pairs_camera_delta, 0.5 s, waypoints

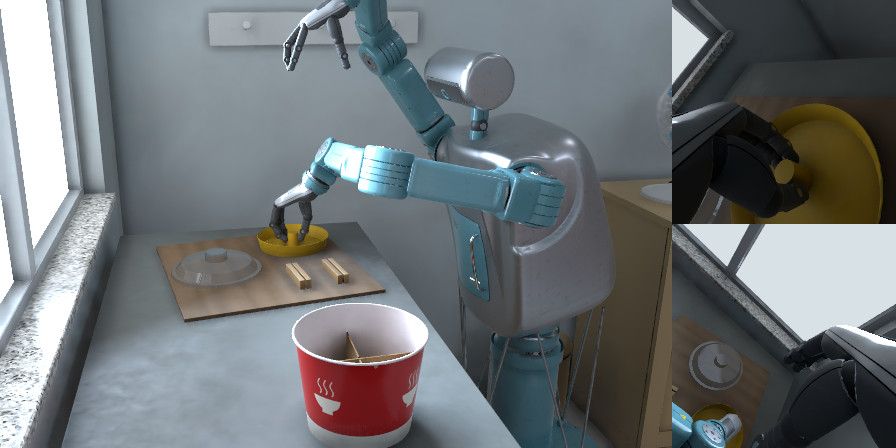R -36 -335 1514, 0 95 31, -98 6 -19, 96, tips 15 -12 123, 21 106 124, 4 106 125. L -101 28 1678, 0 95 31, 98 7 -21, 19, tips 15 -28 124, 24 -63 125, 7 -62 125. Base. Camera 574, 0 -95 -31

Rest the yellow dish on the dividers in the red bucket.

R: position x=+0 y=+0 z=+0 rotation rx=+0.0 ry=-0.1 rz=+0.3 | L: position x=+0 y=-52 z=-17 grip=-15 thumb thumb_x=+0 thumb_y=-9 thumb_z=-2 index index_x=+0 index_y=+3 index_z=-1 middle middle_x=+0 middle_y=+5 middle_z=-2 | base forward=+0 left=+0 turn_left=+0.0
